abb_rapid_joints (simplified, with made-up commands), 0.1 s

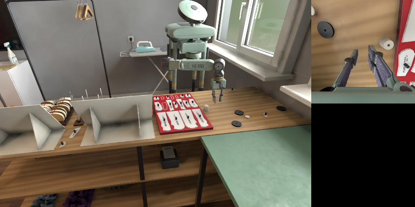R joints 52 102 -80 113 -74 89 69, 670 67 83, 3 9 -100, -11 -99 -9, 28. Torso joints 553. Base. Camera 1706 -427 666, -87 5 -49, 8 100 -4
MoveAbsJ [52.3,101.9,-80.0,113.3,-74.2,89.2,69.1], v10, fine, tool0;
g_MoveTo 28.1;
Set_torso [553.3];
Set_base [0.0,0.0,0.0];

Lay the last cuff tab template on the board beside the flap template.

MoveAbsJ [44.7,102.1,-81.5,108.8,-75.5,85.9,76.4], v400, fine, tool0;
